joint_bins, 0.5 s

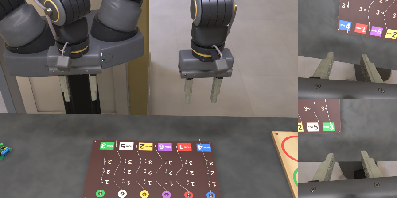R joints -28 43 -3 81 -18 66 47, 504 -26 144, 0 0 -100, -22 -98 0, 50. L joints 0 42 1 69 -22 70 -4, 581 245 134, 0 0 -100, -21 -98 0, 50. Torso joints 535. Camera 1161 -53 652, -74 22 -63, 28 96 0

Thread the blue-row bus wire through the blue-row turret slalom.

done
